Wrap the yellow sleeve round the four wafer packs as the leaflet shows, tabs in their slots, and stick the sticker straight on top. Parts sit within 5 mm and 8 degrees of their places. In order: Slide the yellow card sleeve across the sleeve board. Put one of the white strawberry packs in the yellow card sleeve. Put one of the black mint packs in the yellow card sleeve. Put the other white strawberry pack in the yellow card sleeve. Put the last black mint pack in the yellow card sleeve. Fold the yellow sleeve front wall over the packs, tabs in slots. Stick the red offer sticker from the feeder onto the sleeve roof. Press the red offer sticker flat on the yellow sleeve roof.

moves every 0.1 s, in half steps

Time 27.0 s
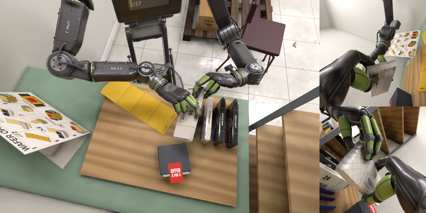C569 R523652302541564434564429471074t515502625i523591626m506591625r490540563l479540556e410628341 L532649318433546442567571478017t515468623i523436625m506436625r490457556l478458551e578661408

Rl501500498
Rr500500497l500500498 Lt500482494i499510497m500510496
Rl500500498 Lt500494499i500504499m500503499
L498498504t500501500i500499500m500499500
Rt501529498r500501497l500501498 L498498504500500500500t500503500i500497500m500497500
Lt500504500i500495500m500495500
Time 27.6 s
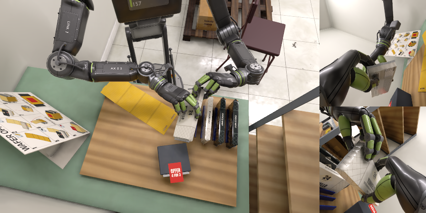C569 R523652302541564434565429471074t515501625i523591626m506590625r490541559l479540553e410628341 L532648318433546442567571478021t515471624i523434625m506434625r490457556l478458551e578661408

hold
Ri499486500r500501499l500501499 Lt500502500i500498500
Rt501528499i499487500m499486498l500501499 Lt500502500r500502503l500501503
Rt501526499 Lt500502500r500503504
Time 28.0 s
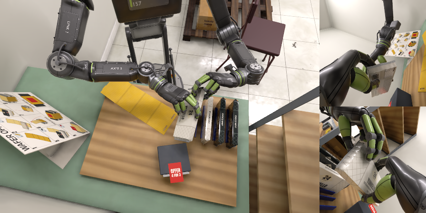C569 R523652302541564434565429471074t515501625i523591626m506590625r490542557l478542551e410628341 L532649318432546442567571478028t515474624i523430625m506431625r490458558l478459552e578661408

Rt501525499i500488500r499501499 Lr500502506l501502506
R494498502m500487498 L502494502l500501504
R474510502t501524500i500489500m500488499e482496505 L518480507t500501501l500500503
R454524503504502506500t500523500i499490500m500489499e465492508 L537466515t500505501i500496500m500496500r500500502l500500502
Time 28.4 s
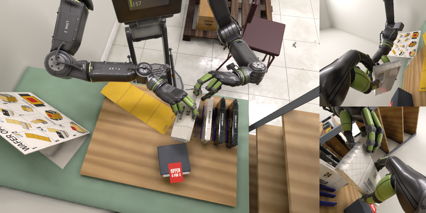C569 R519654302540564435565430471074t515501625i524590626m506590625r490543556l478542551e408627341 L535646319432546442567571478030t515476624i523430625m506430625r490460563l478460557e579661409

R449538510510508525500t500522500i499491500e476472496 L555468518497498492500r500500502
R452548523517512543500m500490499 L567482515495498482500r500500502
R456552527518514553500t500521500 L580512508490494467500r500500502l501500501
R460556529520516556500 L584546500485492453500
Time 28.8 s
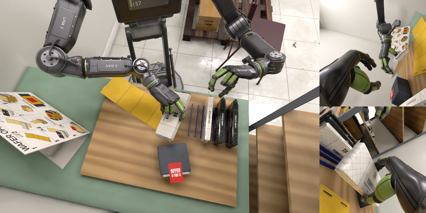C569 R508666306511580440580457458074t515501625i523590625m506590625r490543556l478542551e407620339 L551647321444554437580556477038t515480625i523426625m506427625r490460565l479460559e587655411

R460556529522516556500t500520500 L585564496486492447500
R460554529520514554500i500492500e547472481 L581566494486492445500l500501501
R466550524517512543500t500519500e549480486 L577564496486492447500
R477548516512510531500e539500493 L570560497486492451500
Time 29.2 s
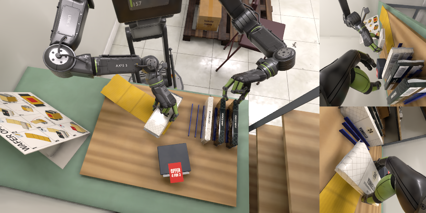C569 R499678311476584452584494446075t515501625i524591625m506590625r490543556l478542551e416614335 L571662320472564428596517478038t515480625i523426625m506427625r490460566l479461560e594650416

R487544509507504517500m500491500e524516500 L554544498489494461500
R494538506t500517501i499493501e512520503 L534528498494496473500
R498522502t500516501m500492500 L516512499497496488500
R500504502500500500500 L504502502498498496500
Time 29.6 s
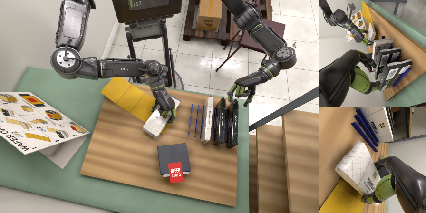C569 R498685312471584454584499445075t515501625i524591626m507591626r490543556l478542551e420618336 L578668319485564425598500480038t515480625i523426625m506427625r490460566l479461560e596649418

Rt500522500i500490500m499488499
Rt501528499i499486500m499485498
Rt501529499
Rt501530498i499486500m500485498
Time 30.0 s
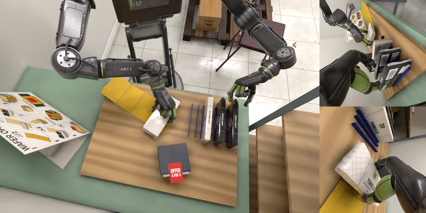C569 R498685312471584454583499445074t515501625i523590626m506590625r490543556l478542551e420618336 L578668319485564425598500480038t515480625i523426625m506427625r490460566l479461560e596649419

L496496500
L494496500
Rt501528499i499487500
Rt500526499m500486498
hold
Rt500524499i500488500m499487498
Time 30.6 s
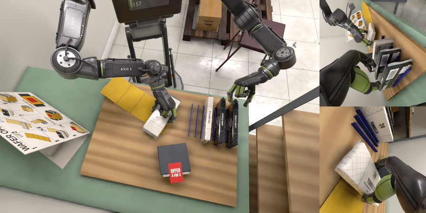C569 R498685312471584454583499445074t515501625i524591626m506590625r490543556l478542551e420618336 L578668319485564425598500480038t515480625i523426625m506427625r490460566l479461560e596649418

R496500502498500500500i500489500 L498508500502500500500
R496508502494502500500t500523500m500488499 L496526496504500498500
R496514502492502501500t500523500i499490500m500489499 L494540494
R498516504t500521500i499491500m500490499 L494544496
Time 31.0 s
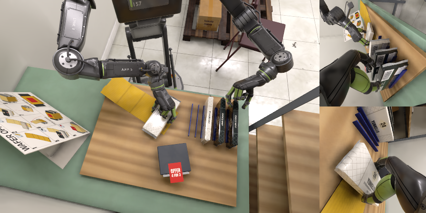C569 R498687312470582451583497444074t515501625i524590626m506590625r490543556l478542551e421620336 L578673318485566426598500480038t515480625i523426625m506427625r490460566l479461560e595650417

R498512504t500511501i500496501m500495500 L496540500t500487500i500512500m500512500
Rt500500499i501500500m500499500 L498530502
Rt500498500i500502500m500502500 L498520502t500488500i500512500m500511500
Rt500496500i500504500m500504500 Lt501492498i500503499m500503499l500500499
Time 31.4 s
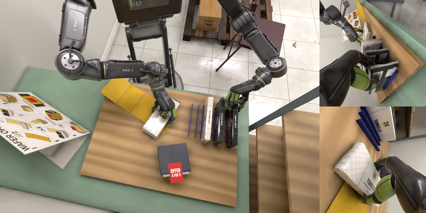C569 R498689312470582451583497444078t516498624i524592626m507591626r490543556l478542551e421621336 L577680318485566426598500480020t514471625i524436626m506437626r490460566l479461560e593652417

Rt500492500i499511500m500512500r500499502l500499501 Lt503482493i499507497m500507496r500500497l500500498
Rr501497503l500500503 Lt504472488i498511495m500511493l501500497
R498484502t500497500m500506500r500498506l500499503 L498502502502500500500i498512496r500500497l501499497
R494454504498500500500r500499504l501497504 Lt504472490i498513496m499513495r500500497
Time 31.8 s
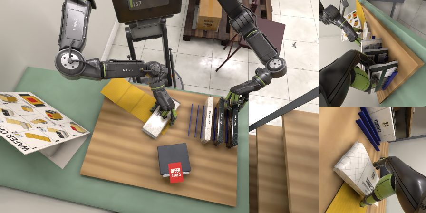C569 R498688312470582451583497444096t515491624i523602626m507603626r490540560l478541554e421620336 L578681318485566426598500480017t514469624i523437625m506437624r490460563l479461557e592652417

R473434512490498505500t500499500m500501500r500500503l501498505e480460493 L498490504t505473490i498514496r500500497l501499498
R440428528479496513500t500499500r500500502 L498474504r500500497l500500498
R431424537467496508500r500500502 L496450502
R447420536458498493500r500500502l500500502 L496432504i498514495m500513494r500499497l500500498
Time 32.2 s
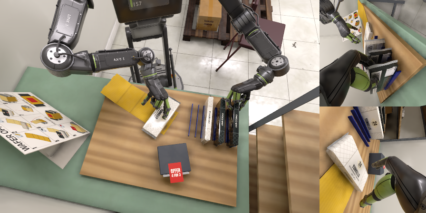C569 R488672316468572439585493447096t515491624i523601626m507603626r490540563l479539558e413613336 L577676318485566427598500480017t514469624i523437625m506437625r490460560l479460554e594651417

R482420525460498473500r500500502e478494504 L494416504
R524426504467494456500r500500502e492498503 L490408501500500504500
R555434482478488446500 L466416502505502518500r499499498l500499498
R573440467490480443500 L428440501509506537500e488506475
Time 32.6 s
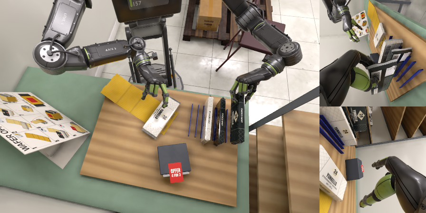C569 R492656317491562422579456457096t515490624i523601626m507603626r490540566l478539560e409612337 L574658318481566428598506480017t515469624i523437625m506437625r490459557l479460552e597646414

R575442455502472444500 L396462502512508551500e468528476
R570444447514466451500 L384472502514508557500t503472489r500498499l500499499e451542478
R558452452517466461500 L383478504514510559500e441548482
R541464465512472471500 L385482504512510559500e435550485
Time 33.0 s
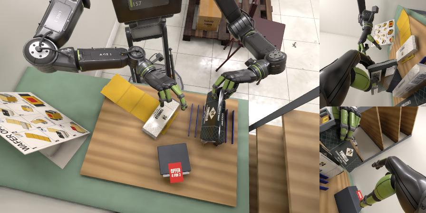C569 R509644307530564429567433469096t515490624i523601626m507603626r490540566l478539560e404609338 L549651318450559436585547477017t515469624i523437625m506437625r490457556l478458551e587654410

R524478480507482482500 L404484503510506549500
R509490493 L430488503508504535500
L460492503504504522500
R500498502 L484496503
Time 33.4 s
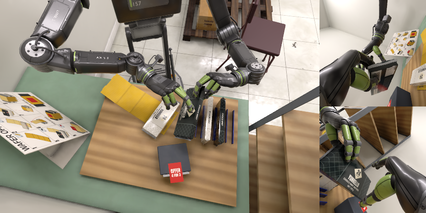C569 R513642305540564434565429471096t515490624i523601626m507603626r490540566l478539560e403609338 L532648318433546442567570478017t515469624i523437625m506437625r490457555l478458551e577661408

hold
hold
hold
hold
R500498502500500498500
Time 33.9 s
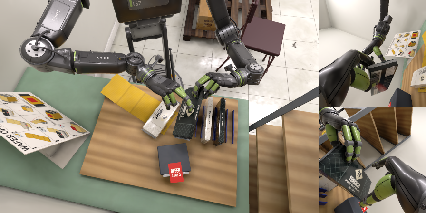C569 R513642305541563434564429471096t515490624i523601626m507603626r490540566l478539560e403609338 L532648318432546442567571478017t515469624i523437625m506437625r490457555l478458551e577662408

hold
L500498502
hold
hold
R514514503
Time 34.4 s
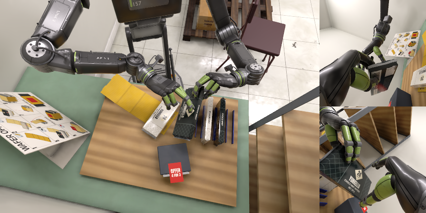C569 R513642305541563434564429471096t515490624i523601626m507603626r490540566l478539560e403609338 L532649318432546442567571478017t515469624i523437625m506437625r490457555l478458551e577662408

R528528502498498500500
R534534500
R534532498t500507501i500497500m500495500e539522493
R528528498t500512501i500491500m500489500
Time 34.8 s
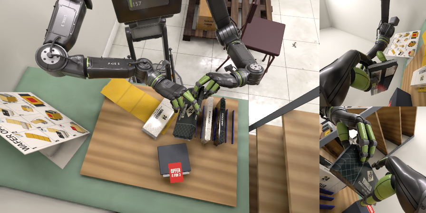C569 R521650304542563434564429472089t515495625i523598627m507601626r490540566l478539560e410615337 L532649318432546442567571478017t515469624i523437625m506437625r490457555l478458551e577662408

R520520497m500489499
Rt499503500i501497499m500496500
R502500502t500499500i501506499
Rt501510501i500500501m500496500r500501499l501500498 Lt502473489m499514493
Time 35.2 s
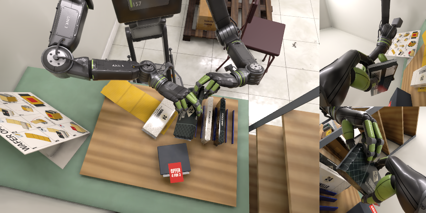C569 R523652304542563434564429472081t515499625i524597626m507594626r490540566l478539560e413617337 L532649318433546442567571478017t515469624i523436625m506437625r490457555l478458551e577662408

Rt501523500i499491501m500488499r500500497l501500497
Rt501531498i499485501m499484498
Rr500500497l501500497
Rt502529498m499484499r500500497
Rr500500497l501500498
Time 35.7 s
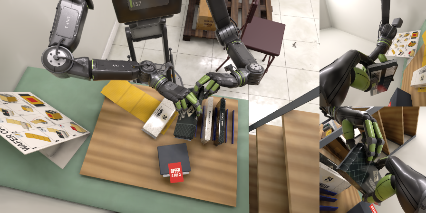C569 R523652304542563434564429472074t515503625i523593626m506593625r490540562l479539556e413617337 L532649318432546442567571478017t515469624i523436625m506437625r490457555l478458551e577662408

Rr500500497l500500498
Rl500500498
Rr500501497l500501498 Lt501486496i499507498m500507497
L498498504t501500500i500501500m500501500
Lt500502500i500498500m500498500
Rr499501499l500501499 Lt500504500i500496500m500496500
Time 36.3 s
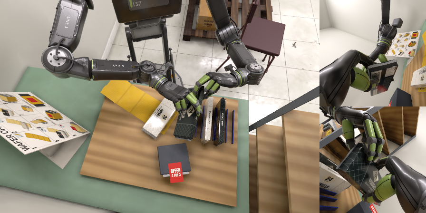C569 R523652304542563434564429472074t515503625i523593626m506592625r490541558l479540552e413617337 L532648318432546442567571478020t515471624i523435626m506436626r490457555l478458551e577662408

Lt500506500i500494500m500494500r500501502l500501501
Li500495500m500495500r500504504l501502505
Rt500529498r500501499l500501499 Lt500503500i500498500r500501505l500501504
Lr500501503l501502504
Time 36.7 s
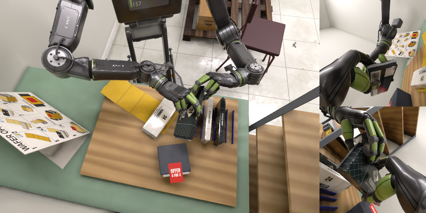C569 R523652304542563434564429472074t515503625i523593626m506592625r490541557l478541552e413617337 L532649318432546442567571478032t514477624i523429626m506430626r490459559l478460554e577662408

Lr500499504l501501504
Lm500501500r500500504l501501504
R484504501500500502500 L508488505
R462516499502500504500 L525474512r500500502
